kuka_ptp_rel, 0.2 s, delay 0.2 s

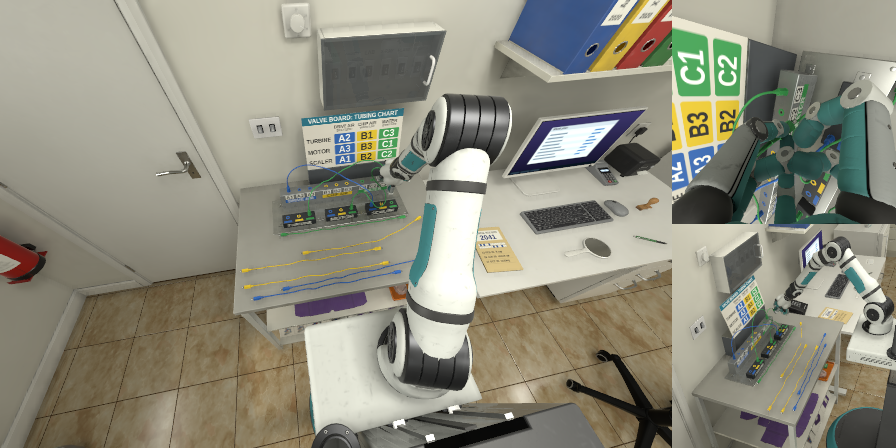R joints 18 37 105 119 7 91, 721 -189 1032, 65 -11 -75, -50 69 -53, 14, tips 0 -3 144, 26 -8 108, 16 21 108, -6 14 146, 20 7 93. Torso joints 795. Base. Camera 15 172 1732, 58 -12 -81, -20 -98 0

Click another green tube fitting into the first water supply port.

PTP_REL {A1 -1.41, A2 2.81, A3 -2.24, A4 1.29, A5 3.85, A6 6.29}
GRIP(14.1)
